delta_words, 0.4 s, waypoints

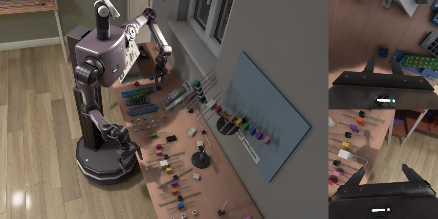R -56 1339 823, 34 88 -34, -71 0 -71, 110. L 83 1382 1573, 0 100 0, -76 0 -65, 42. Base. Camera 1448, 6 73 68, 100 -9 0

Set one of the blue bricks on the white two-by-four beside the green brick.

R right 0 tipaway 0 L right 5 down 45 near 3 cw 2
